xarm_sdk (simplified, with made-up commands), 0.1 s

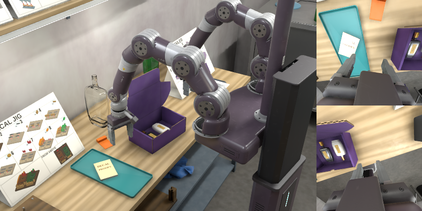R 418 -151 960, 0 0 -100, -1 -100 0, 41. L 442 286 909, 0 -1 -100, -17 -99 1, 79. Base. Camera -549 1127 1882, 57 -62 -53, -74 -67 -1
right.set_servo_cartesian([418.4, -150.7, 960.2, 179.9, -0.2, -0.5])
right.set_gripper_position(372)
left.set_servo_cartesian([441.9, 285.9, 908.8, 179.6, -0.1, -9.9])
left.set_gripper_position(711)
base.move(0.0, 0.0, 0.0)

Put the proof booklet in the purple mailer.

right.set_servo_cartesian([418.8, -150.5, 960.0, 179.9, -0.2, -0.5])
left.set_servo_cartesian([444.0, 354.7, 894.7, 180.1, 0.3, -18.9])
left.set_gripper_position(845)
base.move(0.0, 0.2, 0.0)
